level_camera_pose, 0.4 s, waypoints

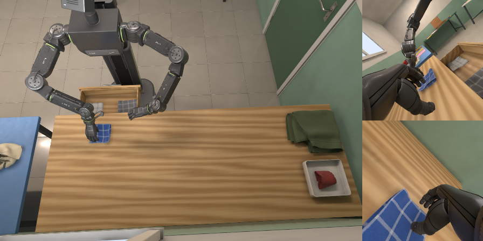R -529 1389 472, -1 100 3, 5 3 -100, 41, tips 12 13 104, 18 66 105, 3 67 105, -11 67 102, -23 69 92. L -278 1302 573, -34 94 -3, 94 35 7, 44, tips 12 -11 104, 18 -67 105, 3 -68 105, -11 -68 102, -24 -70 91. Base. Camera 2217, 0 92 38, 100 0 0
R368847368499600503505503400041t500500500i500500500m500500500r500500500l500500500 L430826393466594497594535507044t500500500i500500500m500500500r500500500l500500500 B500500500

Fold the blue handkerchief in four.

R368845371500600501504501400044t500498500 L431826393466594497594535507044t501501500
